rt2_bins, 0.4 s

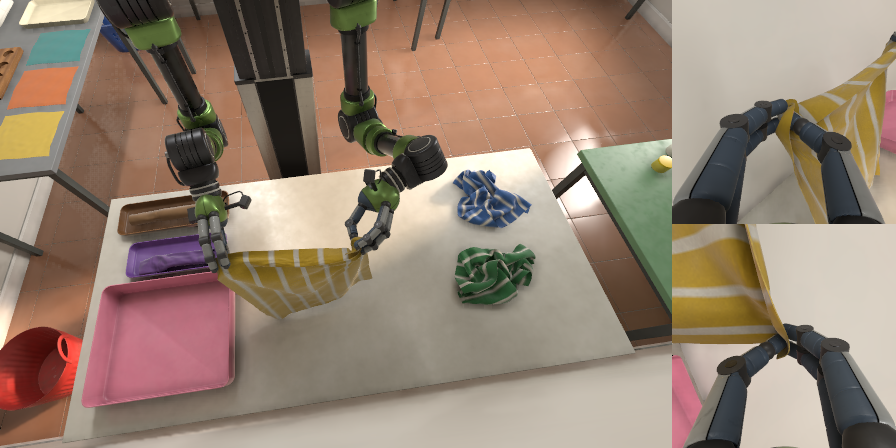R 586 -116 470, 99 16 -7, 7 1 100, 0, tips 0 -5 145, 12 4 146, -12 5 148. L 585 160 470, 86 -51 -2, -47 -76 -45, 0, tips 0 5 145, 12 -5 148, -12 -8 147. Base. Camera 822 88 1057, -44 5 -90, 14 99 -1

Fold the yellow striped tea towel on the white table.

0 128 128 128 128 128 128 254 128 128 128 128 128 128 128 128 128 128 134 128 128 128 128 255 128 128 128 128 128 128 128 128 128 128 128 128
